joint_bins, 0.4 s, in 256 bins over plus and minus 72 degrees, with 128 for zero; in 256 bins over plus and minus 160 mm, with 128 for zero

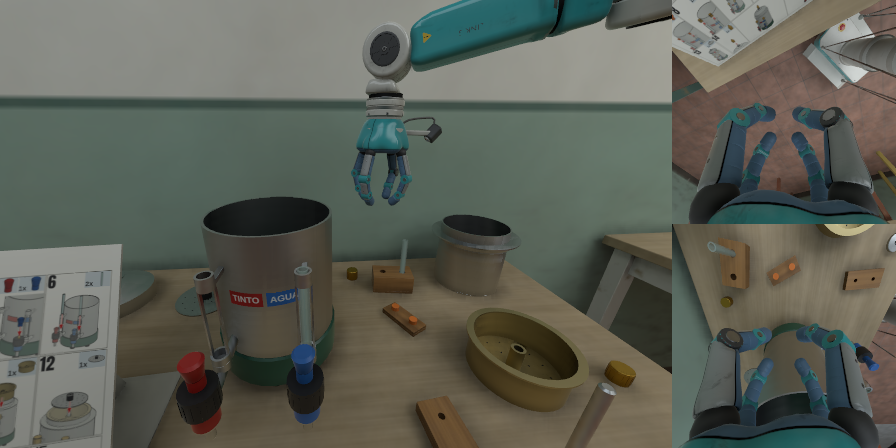R joints 86 69 -86 92 -79 78 109, 496 -336 284, -1 2 -100, -35 94 2, 41, tips 0 -27 123, 27 0 124, 0 27 123, -27 0 123. L joints 61 88 -49 126 -80 92 -42, 354 352 332, 0 -1 -100, -10 -100 1, 30, tips 0 22 123, 22 0 123, 0 -22 123, -22 0 123. Torso joints 503. Base. Camera 156 -47 396, 80 -48 -35, -51 -86 0

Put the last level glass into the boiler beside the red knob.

116 124 128 95 128 123 95 84 128 128 128 128 128 128 128 128 128 128 128 128 128 128 128 128 128 128 128 61 128 128 128 128 128 128 128 128 128 128 128 128 128 128 128 128
